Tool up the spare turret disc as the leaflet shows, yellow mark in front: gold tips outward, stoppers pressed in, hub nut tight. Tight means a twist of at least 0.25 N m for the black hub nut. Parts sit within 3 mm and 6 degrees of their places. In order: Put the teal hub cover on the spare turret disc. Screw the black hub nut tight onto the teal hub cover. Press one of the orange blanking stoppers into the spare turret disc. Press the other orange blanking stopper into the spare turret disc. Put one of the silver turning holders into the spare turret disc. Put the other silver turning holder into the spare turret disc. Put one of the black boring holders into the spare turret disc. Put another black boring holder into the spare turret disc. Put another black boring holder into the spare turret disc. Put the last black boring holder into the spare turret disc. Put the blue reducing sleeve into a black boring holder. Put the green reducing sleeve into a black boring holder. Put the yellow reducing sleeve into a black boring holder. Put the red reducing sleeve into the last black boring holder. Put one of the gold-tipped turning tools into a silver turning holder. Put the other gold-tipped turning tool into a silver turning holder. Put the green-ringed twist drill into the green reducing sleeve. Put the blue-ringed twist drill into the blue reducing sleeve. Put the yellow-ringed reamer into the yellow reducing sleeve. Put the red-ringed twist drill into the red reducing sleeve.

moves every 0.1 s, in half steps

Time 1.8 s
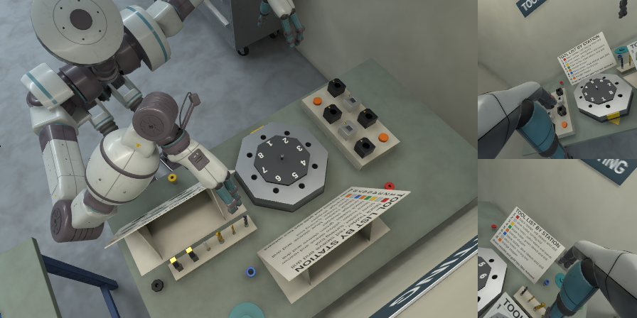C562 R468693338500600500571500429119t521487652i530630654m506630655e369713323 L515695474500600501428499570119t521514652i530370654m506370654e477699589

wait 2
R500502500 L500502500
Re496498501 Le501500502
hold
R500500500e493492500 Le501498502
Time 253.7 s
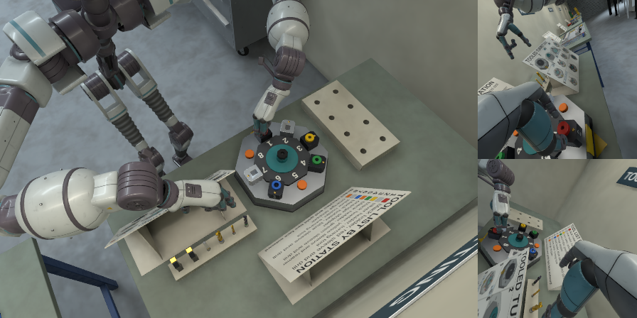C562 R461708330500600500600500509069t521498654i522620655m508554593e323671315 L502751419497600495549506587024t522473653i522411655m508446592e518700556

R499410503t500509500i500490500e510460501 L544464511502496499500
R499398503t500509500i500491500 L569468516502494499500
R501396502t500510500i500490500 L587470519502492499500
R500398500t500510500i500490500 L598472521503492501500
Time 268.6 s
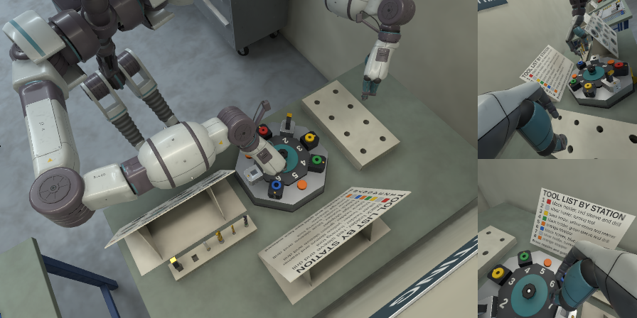C562 R506737375507592540556529422012t522535653i523581655m509554593e383671323 L588728439500600500525500597024t522473653i522411655m508446592e524691544

R465506422496532522500e489480495
R463506424495534521500e487482495
R460506426495534521500e488484496
R456504428495534521500e488484496
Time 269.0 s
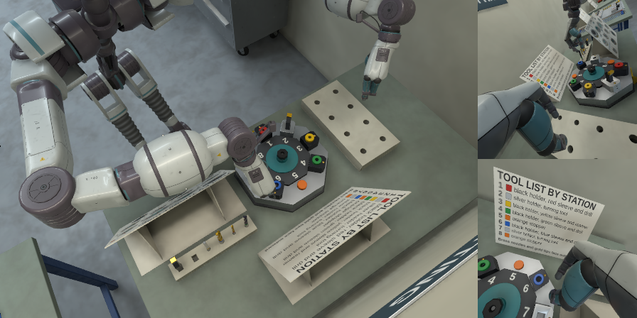C562 R498739359503593536530534411012t522535653i523581655m509554593e379668322 L588728439500600500525500597024t522473653i522411655m508446592e524691544

R453506430495532521500e488486496
R451508434495532521500e491488497
R448506434493534519500e488488496
R443508437492534520500e488490496
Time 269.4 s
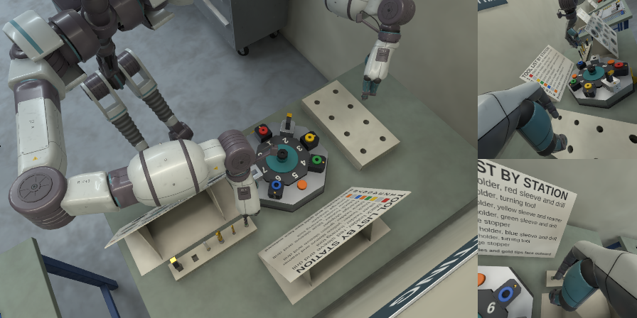C562 R487740344499594533503533406012t522535653i523581655m509554593e376666321 L588729439500600500525500597024t522473653i522411655m508446592e524691544

R440506439492532520500e488490496
R439506442493532519500e481494493
R436506444492534517500e478496493
R433508446492534517500e479494495
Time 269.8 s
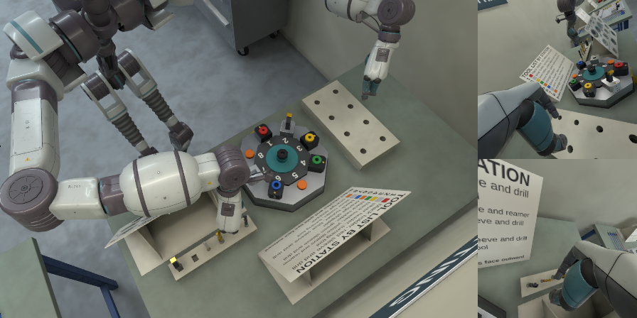C562 R473741332494595529475527407012t522535653i523581655m509554593e371664319 L588729439500600500525500597024t522473653i522411655m508446592e524691544

R431506448491534518500e479490495
R428508450491534518500e482468498
R426510451491534518500e486454500
R429502451491534516500e485442503
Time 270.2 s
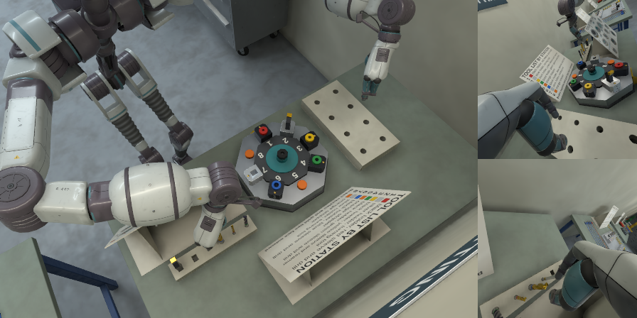C562 R458742321490596525450517415012t522535653i523581655m509554593e366658319 L588728439500600500525500597024t522473653i522411655m508446592e524691544

R423510453492534517500e485452503
R426502451490534517500e481468501
R424508452490534517500e479488497
R427510453490534514500
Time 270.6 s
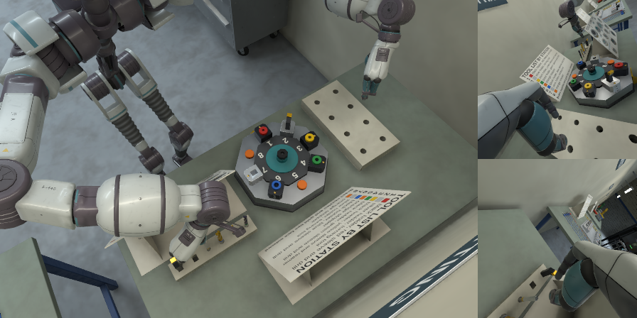C562 R441744311485596522429505430012t522535653i523581655m509554593e361652318 L588728439500600500525500597024t522473653i522411655m508446592e524691544

R434514455490530514500
R448532465492524513500
R464544476494518509500
R479546487
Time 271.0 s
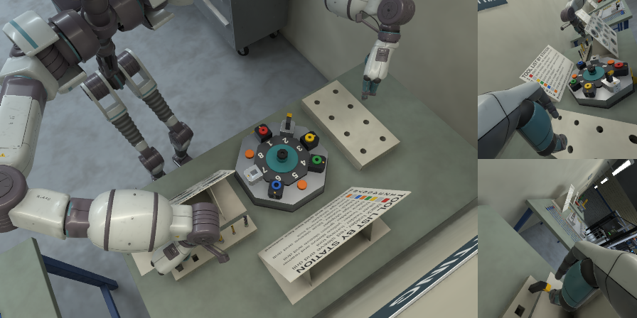C562 R429750303482596520417496445012t522535653i523581655m509554593e357656317 L588728439500600500525500597024t522473653i522411655m508446592e524691544

R491536494e504512499
R499518498498500501500
R500504500
hold
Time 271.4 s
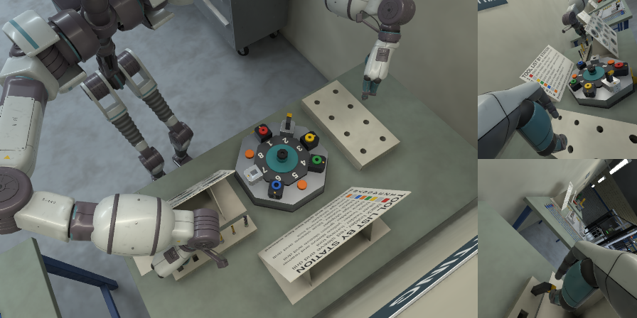C562 R428754302481596519416495446012t522535653i523581655m509554593e358657317 L588728439500600500525500597024t522473653i522411655m508446592e524691544

hold
hold
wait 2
R501512497500502500500
R498524494500504500500
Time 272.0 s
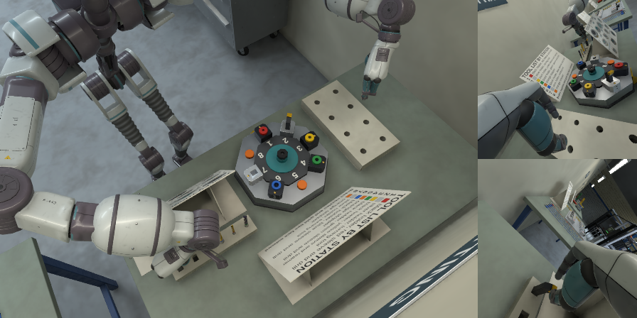C562 R428756302481596519416495446012t522535653i523581655m509554593e358658317 L588728439500600500525500597024t522473653i522411655m508446592e524691544

R499540496
R501548497
R500542500
R500530500
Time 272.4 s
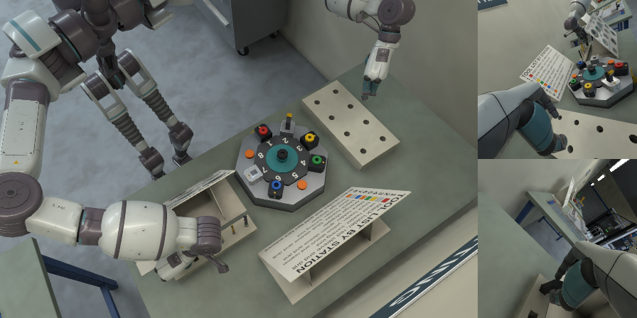C562 R428765301481596520415494447012t522535653i523581655m509554593e360663317 L588729439500600500525500597024t522473653i522411655m508446592e524691544

hold
R500504500
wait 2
Rt500501500i500499500
Rt500504500i500496500
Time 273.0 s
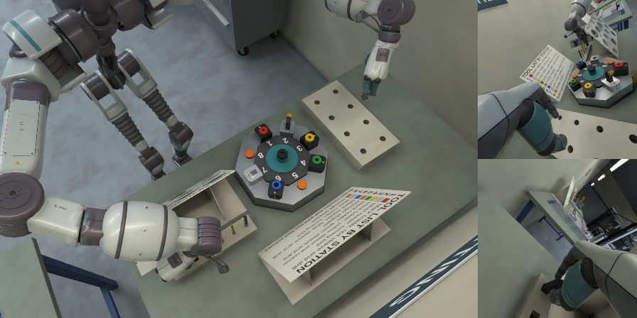C562 R428766301482596519415495447011t522536653i523581655m509554593e360664317 L588728439500600500525500597024t522473653i522411655m508446592e524691544

hold
Rt500504500i501496500
Rt500503500i501495500
Rt500503500
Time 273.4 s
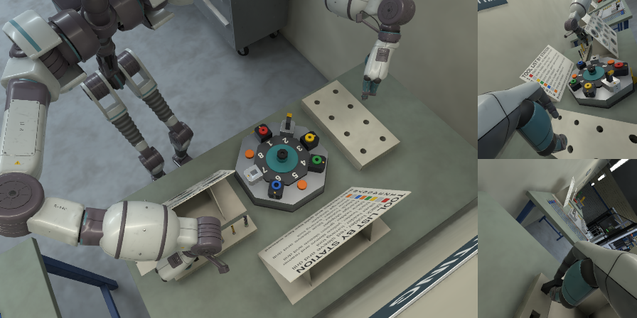C562 R428766301482596519415495447004t522540653i524575655m509554593e360664317 L588728439500600500525500597024t522473653i522411655m508446592e524691544

Rt499504500i500496500
Rt500501499i500498499
Rt501506498i501494498m500500497
Rt501510497i501490497m500499496
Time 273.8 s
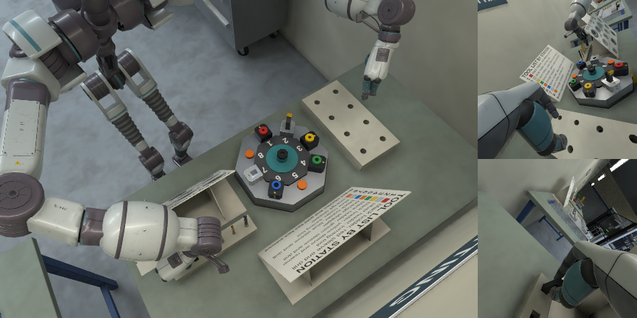C562 R428766301482596519415495447003t522541653i524573655m509554592e360664317 L588728439500600500525500597024t522473653i522411655m508446592e524691544

R500498500t501511497m500499496
R500484500t501511497i502490497m500500496e500488500
R500466500m500500496e493478500
R501444502t501511497i502489497m500500496e488468501
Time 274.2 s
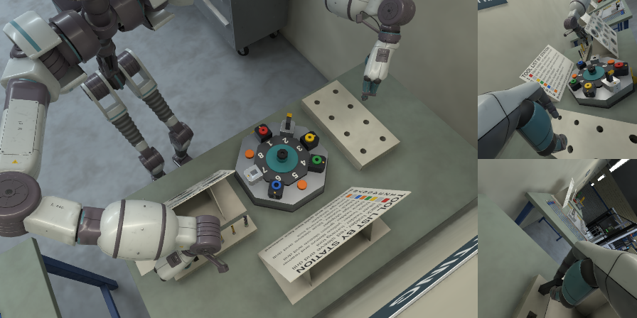C562 R428761301482596519415494447002t522541653i525573655m509554586e360662317 L588729439500600500525500597024t522473653i522411655m508446592e524691544

R501426502m500500496e487460502
R502412503e485456503
R511400505500498500500m500500496e498440508
R529400512e518424517
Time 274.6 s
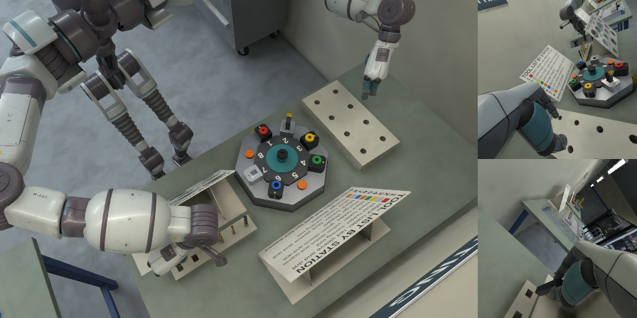C562 R430742302482597519416495446002t522541653i525573655m509554582e357652318 L588728439500600500525500597024t522473653i522411655m508446592e524691544

R549410520500496500500m500501497e541438521
R573434530500494500500e559460523
R588460537500492500500e584462532
R599478540500490500500m500501499e594464540
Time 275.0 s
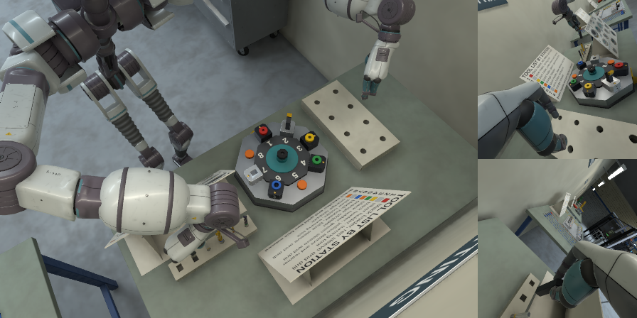C562 R446730308482597518418495442002t521541653i525572655m509555580e369641323 L588728439500600500525500597024t522473653i522411655m508446592e524691544

R601494543502490499500e595490537
R599500547501488497500e584508532
R597500551498482497500e582506536
R590504558497476495500e573500537
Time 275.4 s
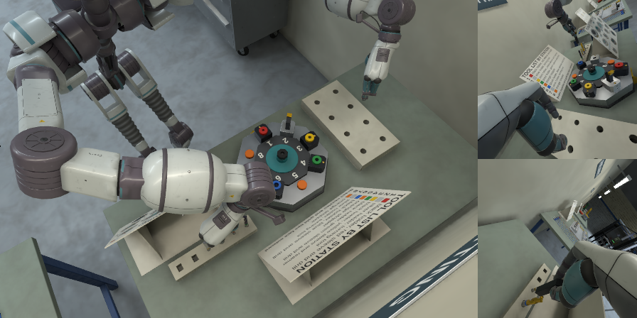C562 R467731319480597516425496434003t521541653i525572655m509556579e389640331 L588729439500600500525500597024t522473653i522411655m508446592e524691544

R587502565498472494500e561496536
R573500566498468494500e547494531
R555502567497464495500e533492524
R536502560497462495500e518486517
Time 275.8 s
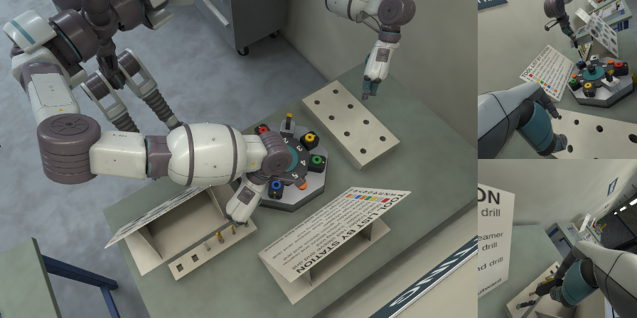C562 R482731332480598509444497417003t521541653i525572655m509556579e400639338 L588729439500600500525500597024t522473653i522411655m508446592e524691544

R524500556499462496500e507484510
R514502553499464496500e502486506
R511498553498464497500e497478507
R509500552499464498500e501478509
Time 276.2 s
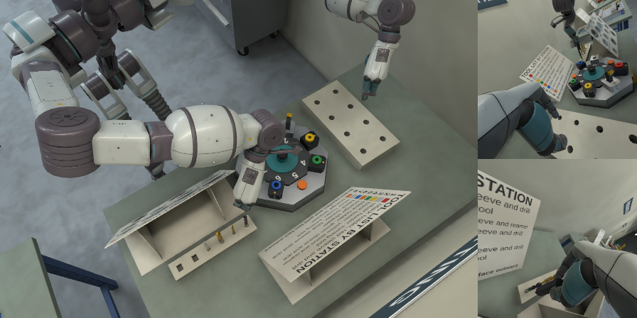C562 R485732344480598503468496405003t521541653i525572655m509556579e402636340 L588728439500600500525500597024t522473653i522411655m508446592e524691544

R509500552499464498500
R507502553500464500500
R509500552500462500500
R510500551498462501500
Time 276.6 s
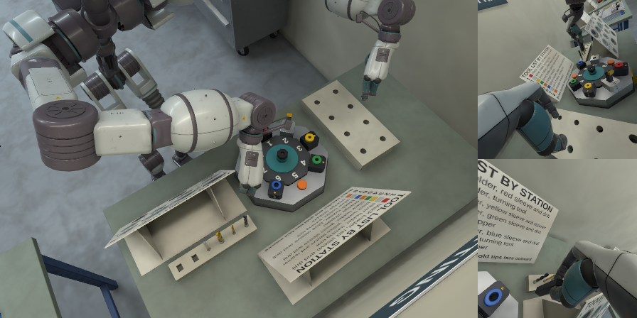C562 R487732354481598496496496400003t521541653i525572655m509556579e402632342 L588729439500600500525500597024t522473653i522411655m508446592e524691544

R509502552498464501500t503511497e504502502
R509500552499464503500
R509500552499464503500
R509500552499464503500
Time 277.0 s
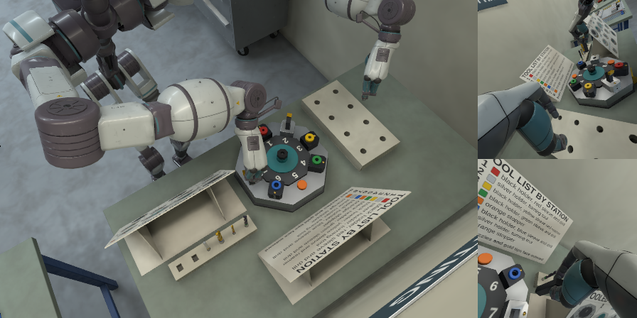C562 R489732365480597490523495403003t522541653i525572655m509556579e403632343 L588728439500600500525500597024t522473653i522411655m508446592e524691544

R507502553499464503500
R507500550499464503500e509488513
R510502547501468504500
R507514539501474504500
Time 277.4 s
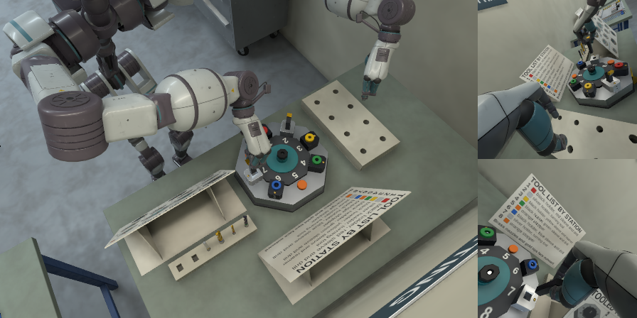C562 R491733376480597484547495412003t522541653i525572655m509556579e406630345 L588728439500600500525500597024t522473653i522411655m508446592e524691544

R505528528499480503500
R503536515e509534492
R501532504500496500500e504554481
R500520500
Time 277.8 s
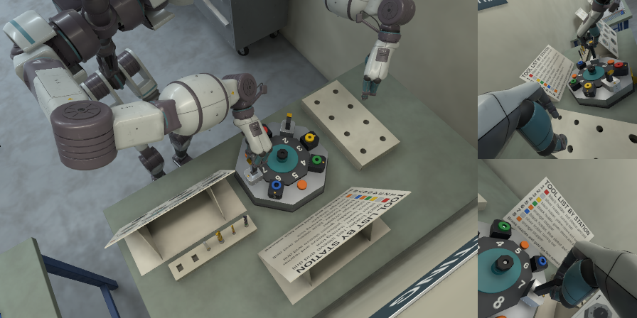C562 R491740379480596482553495415003t522541653i525572655m509556579e408637344 L588728439500600500525500597024t522473653i522411655m508446592e524691544

hold
hold
hold
hold
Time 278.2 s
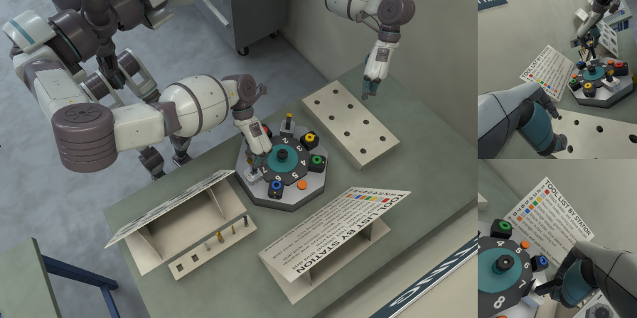C562 R491740379480596482553495415003t522541653i525572655m509556579e408638344 L588728439500600500525500597024t522473653i522411655m508446592e524691544

hold
hold
hold
hold
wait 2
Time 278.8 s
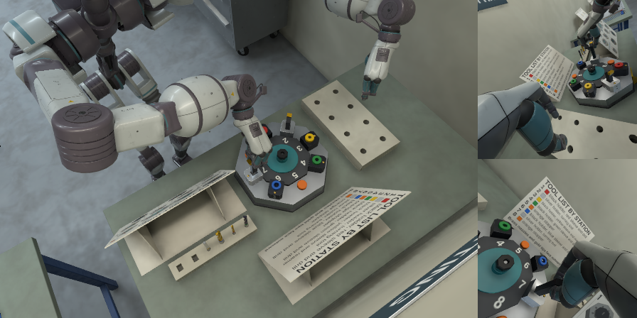C562 R491740379480596482553495415003t522541653i525572655m509556579e408638344 L588728439500600500525500597024t522473653i522411655m508446592e524691544

hold
R499500498499502498500
R498500497497504499500
R497500499497504499500
R500500500499504498500
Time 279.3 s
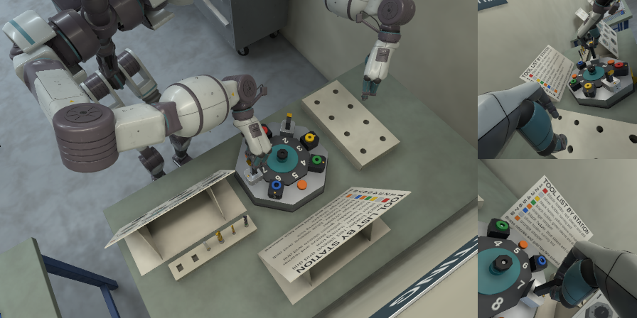C562 R491740378481596481551494414003t522541653i525572655m509556579e408638344 L588728439500600500525500597024t522473653i522411655m508446592e524691544

R500504500499502498500
R499508498
R500510500
R500508500
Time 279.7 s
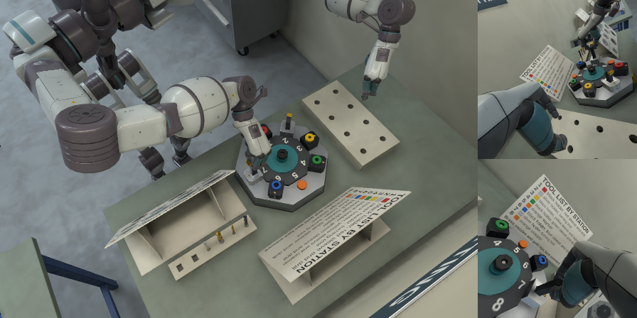C562 R491742378481596481550493414003t523541653i525572655m509556579e409640344 L588728439500600500525500597024t522473653i522411655m508446592e524691544

hold
hold
R500498500
hold
R500500500
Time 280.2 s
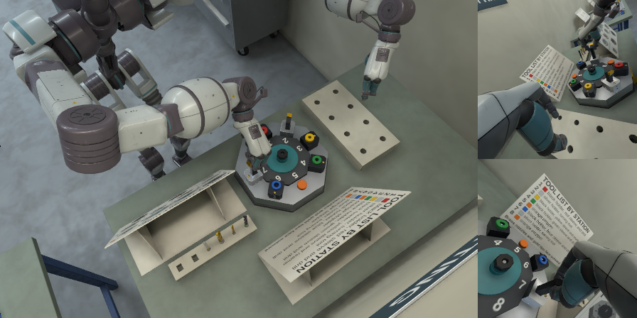C562 R491743378481596481550493414003t523541653i525572655m509556579e409640344 L588728439500600500525500597024t522473653i522411655m508446592e524691544

R501508502499500503500
R504516502496500505500
R504524502
R504528502
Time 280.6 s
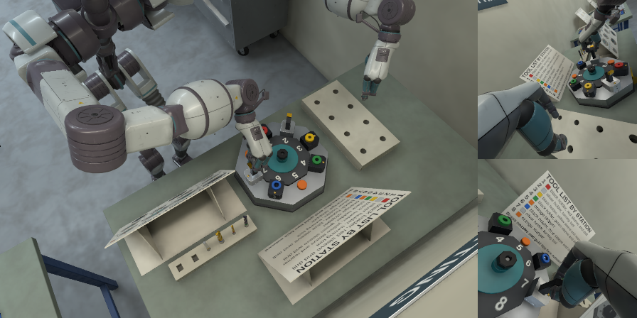C562 R491747378479596479551493414003t523541653i525572655m509556579e411642345 L588729439500600500525500597024t522473653i522411655m508446592e524691544

R501524502
R498516501
R500506500500500500500e501496502
R500500500
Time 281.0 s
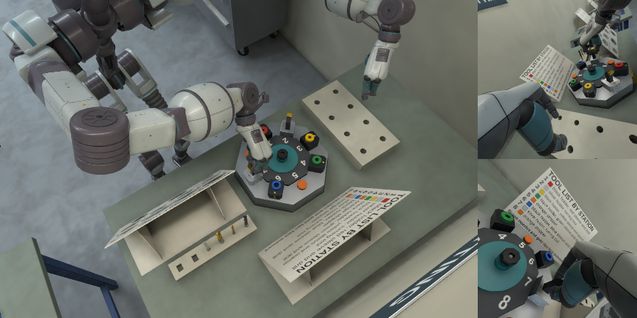C562 R491750378479596480551493414003t522541653i525572655m509556579e413644346 L588728439500600500525500597024t522473653i522411655m508446592e524691544

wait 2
R500502500t501508498i501492497
Rt500503499i500497499
Rt500499500i500501500
hold
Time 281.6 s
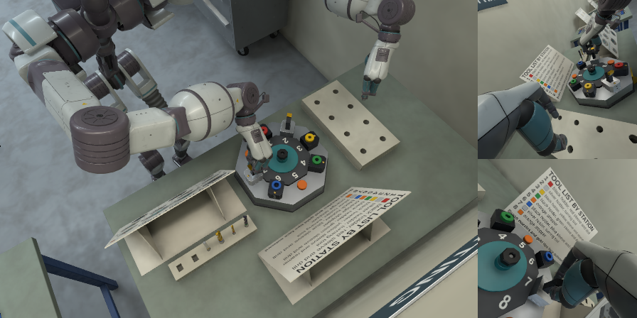C562 R491750378479596480551493414005t522540653i524574655m509556579e413644346 L588728439500600500525500597024t522473653i522411655m508446592e524691544

Rt500499500i500501500
hold
Rt501497500i500503500
Rt500494500i499507500m500499503
Ri499506500m500497505
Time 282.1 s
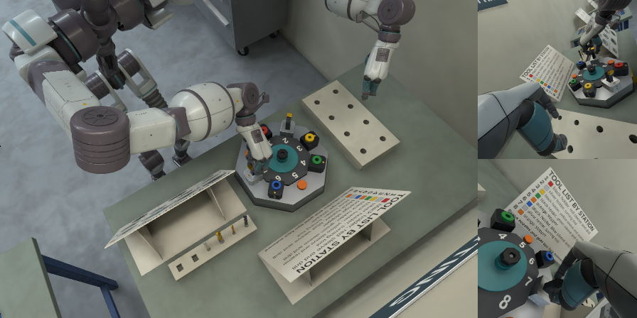C562 R491750378479596480551493414011t522536653i524579655m509555581e413644346 L588728439500600500525500597024t522473653i522411655m508446592e524691544

Rt499498500m500499509
R500496500t500501500m500500508
R500482500i500499500
R500464500t500501500m500500503
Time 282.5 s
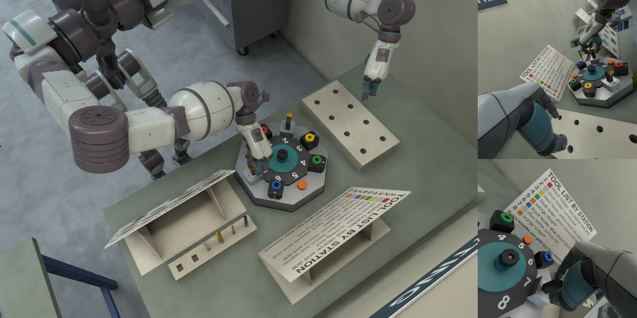C562 R492748378479596479551493414012t522535653i523581655m509554589e412644346 L588729439500600500525500597024t522473653i522411655m508446592e524691544

R499448498m500500503
R502444492500502500500e484468498
R509458477500508500500m500501502e486474497
R517478457502514499500e493494497
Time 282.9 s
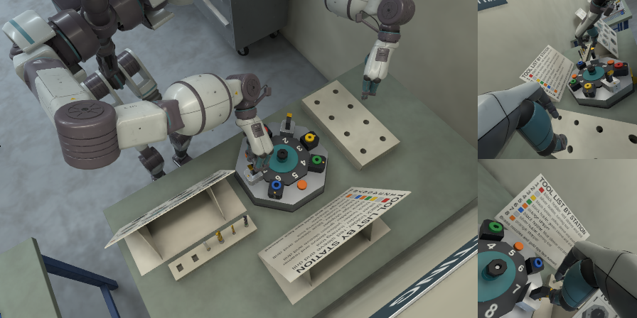C562 R492738375479596480547493412012t522535653i523580655m509554592e409638345 L588728439500600500525500597024t522473653i522411655m508446592e524691544

R525496430502522499500e493512490
R526510410502528499500e494522487
R513512397502532499500e486518483
R491514397502532499500e478522474
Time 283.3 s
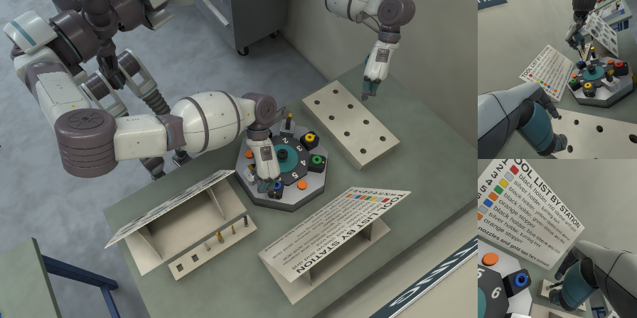C562 R496740356475596487527494404012t522535653i523580655m509555593e407641342 L588729439500600500525500597024t522473653i522411655m508446592e524691544

R466508402501532497500e464514469
R448512415501532497500e458510466
R447516432500526500500e461510471
R460518447500518500500e470514477
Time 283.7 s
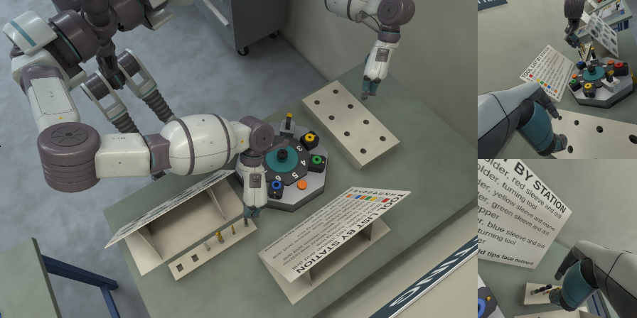C562 R486742339474596493507495400012t522535653i523580655m509555593e399644336 L588728439500600500525500597024t522473653i522411655m508446592e524691544

R477524470498512501500e487516487
R488526486e501512497
R496518498
hold
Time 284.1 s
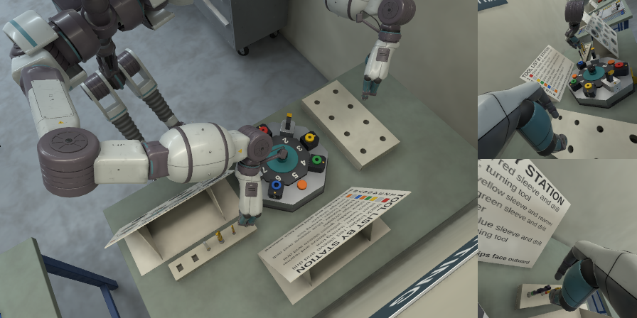C562 R484746336474596494503494400012t522535653i523580655m509555593e397646334 L588728439500600500525500597024t522473653i522411655m508446592e524691544

hold
hold
hold
hold
hold
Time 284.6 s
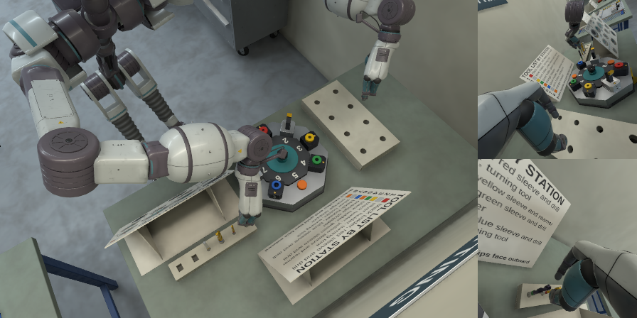C562 R484747336474596494503494400012t522535653i523580655m509555593e397647334 L588728439500600500525500597024t522473653i522411655m508446592e524691544

R502516499
R501532497
R499548498
R502550499
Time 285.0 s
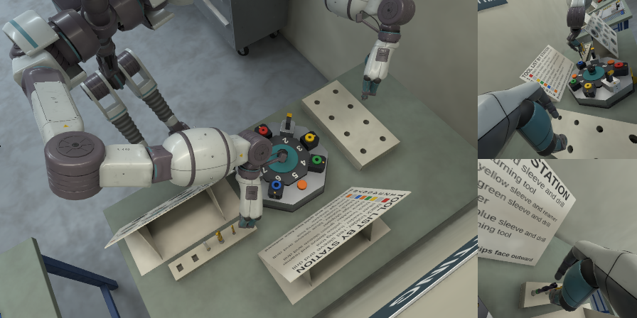C562 R484754336473596494503494400012t522535653i523580655m509555593e399651334 L588728439500600500525500597024t522473653i522411655m508446592e524691544

R500542500501500497500
R500528500e506512501
R500514500
hold
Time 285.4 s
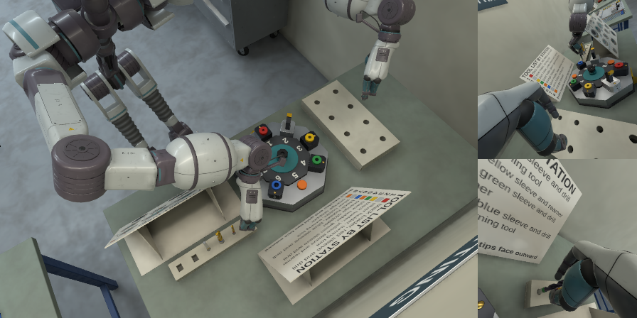C562 R484759336475597494503494400012t522535653i523580655m509555593e400654334 L588728439500600500525500597024t522473653i522411655m508446592e524691544

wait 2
Rt500501500i500498500
Rt499504500i500494500
hold
Rt500504500i501494500
